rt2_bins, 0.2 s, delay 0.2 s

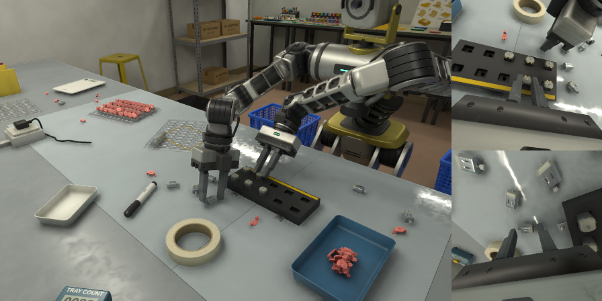R 623 -99 22, 30 10 -95, -93 25 -27, 42. L 479 -55 40, 74 0 -68, 0 -100 0, 18. Base. Camera 1046 352 486, -64 -60 -48, -68 73 -2

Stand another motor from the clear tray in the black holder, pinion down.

0 128 128 130 128 128 128 157 128 128 128 128 128 128 188 128 128 128
